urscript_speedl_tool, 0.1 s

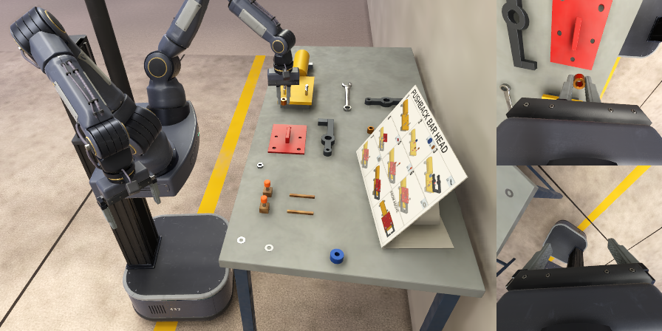R -326 693 655, 0 100 0, -77 0 -63, 110. L 81 766 1252, 0 100 -1, -100 0 5, 21. Base. Camera 1712, -4 65 76, 100 7 0

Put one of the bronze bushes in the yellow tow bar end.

speedl(in_tool([0.000, 0.000, 0.000, 0.00, 0.00, 0.00]), a=5) # right
rq_move(0) # right
speedl(in_tool([-0.282, -0.037, -0.032, 0.01, -0.06, -0.48]), a=5) # left
rq_move(254) # left
set_base([0.000, 0.000, 0.00])
